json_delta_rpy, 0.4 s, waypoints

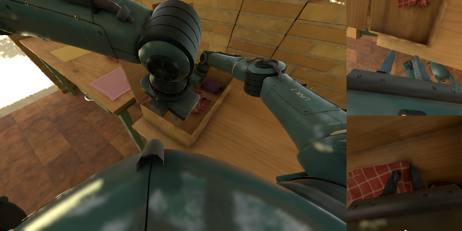R 669 -208 23, 16 22 -96, 71 -70 -4, 32. L 316 -28 242, 34 0 -94, -66 -71 -24, 44. Base. Head -8 52. Camera 103 -10 493, 61 -9 -79, -14 -99 0

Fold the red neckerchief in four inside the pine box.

{"right": {"position": {"x": -4.9, "y": 4.3, "z": -3.8}, "rotation": {"roll": -0.5, "pitch": -0.1, "yaw": -0.1}, "grip": 0.16}, "left": {"position": {"x": 1.2, "y": 0.6, "z": -0.2}, "rotation": {"roll": 0.0, "pitch": 0.1, "yaw": 0.0}}, "base": {"forward": -0.2, "left": -0.1, "turn_left": -0.1}}
